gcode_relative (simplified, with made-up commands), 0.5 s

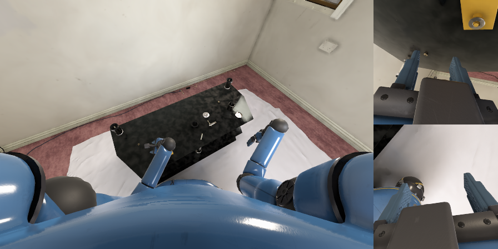R 410 -450 570, 0 0 -100, 0 -100 0, 94. L 409 227 512, 23 58 -78, -97 10 -20, 54. Base. Head 0 58. Camera 99 0 1318, 52 0 -85, 0 -100 0

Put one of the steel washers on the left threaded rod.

T2 G91 G1 X-25.6 Y-52.2 Z-8.3 A8.7 B9.0 C-12.0 S53.8
